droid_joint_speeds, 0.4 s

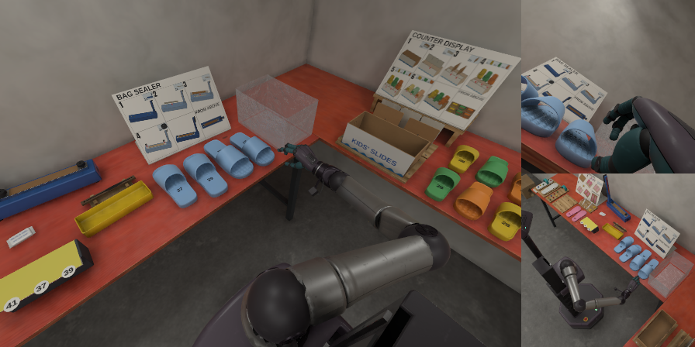R joints 111 96 66 82 34 44 -133, 448 -435 859, 84 9 -54, 54 6 84, 41, tips 15 14 126, 22 82 128, 5 58 116, -10 40 66, -22 39 60. Torso joints 642. Base. Head -42 48. Camera -1 98 1526, 50 -45 -74, -67 -74 0

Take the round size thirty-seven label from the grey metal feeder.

[0.00, 0.00, 0.00, 0.00, 0.00, 0.00, 0.00, 0.25, 0.002, -0.037, -0.005, -0.013, 0.032, -0.008, 0.003, -0.012, -0.067, 0.000, 0.000, 0.000, 0.000, 0.000, 0.000, 0.000, 0.000, 0.000, 0.000, 0.00, 0.00]
